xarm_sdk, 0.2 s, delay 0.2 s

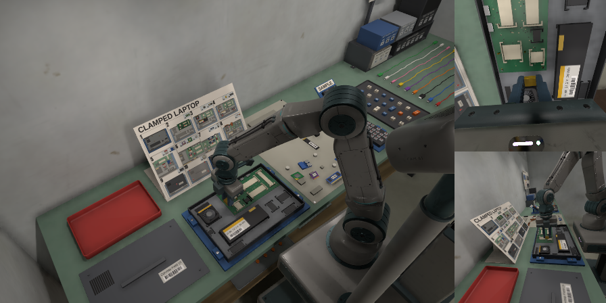R 397 262 77, 0 -1 -100, -100 -9 0, 21. Base. Camera -131 597 986, 58 -37 -73, -56 -83 -2
arm.set_servo_cartesian([397.0, 261.5, 77.4, 179.8, -0.3, -85.0])
arm.set_gripper_position(160)
base.move(0.0, 0.0, 0.0)

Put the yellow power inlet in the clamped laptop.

arm.set_servo_cartesian([358.7, 346.8, 69.2, 179.9, 0.0, -86.3])
arm.set_gripper_position(3)
